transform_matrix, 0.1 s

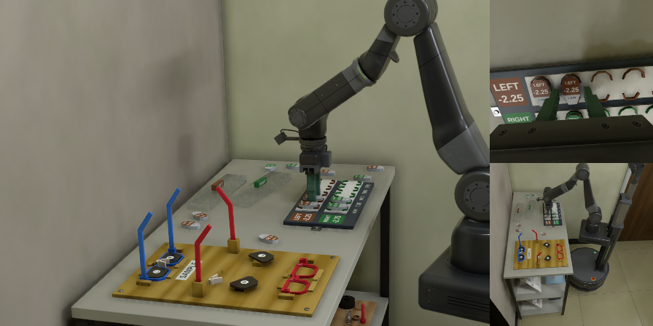R 503 -6 35, 0 0 -100, 27 -96 0, 40. Base. Camera -450 1749 720, 53 -80 -29, -84 -54 -4
matrix: 0.964 0.266 -0.004 0.503 0.266 -0.964 0.002 -0.006 -0.004 -0.003 -1.000 0.035; gripper: 0.040
base: 0.000 0.000 0.000

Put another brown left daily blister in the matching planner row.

matrix: 0.966 0.257 -0.005 0.502 0.257 -0.966 0.002 -0.001 -0.004 -0.004 -1.000 0.050
